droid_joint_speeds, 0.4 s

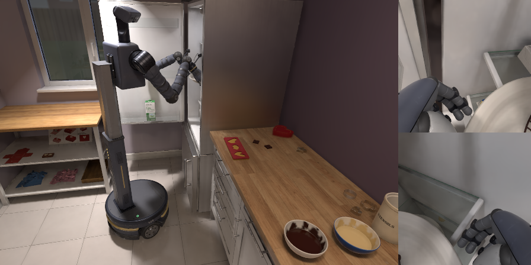R joints 35 -6 -21 103 -35 -115 116, 601 -162 312, 67 12 -74, -13 -96 -27, 65, tips 15 -12 123, 21 67 125, 4 67 125, -12 50 118, -25 51 106. L joints 54 22 -43 91 17 -93 121, 690 149 310, 51 -44 -74, -39 -88 26, 64, tips 12 12 123, 21 -67 126, 4 -68 125, -12 -50 118, -25 -51 105. Torso joints 941. Base. Camera -514 -1510 764, 55 70 -45, 79 -61 2

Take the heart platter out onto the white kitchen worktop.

[0.09, 0.08, 0.16, -0.08, 0.31, 0.04, 0.18, 0.33, 0.000, 0.000, 0.000, 0.000, 0.000, 0.000, 0.000, 0.000, 0.000, 0.000, 0.000, 0.000, 0.000, 0.000, 0.000, 0.13, -0.06, 0.16, -0.47, 0.30, 0.28, -0.25, 0.33, 0.000, 0.000, 0.000, 0.000, 0.000, 0.000, 0.000, 0.000, 0.000, 0.000, 0.000, 0.000, 0.000, 0.000, 0.000, 0.006, 0.000, 0.000, 0.000]
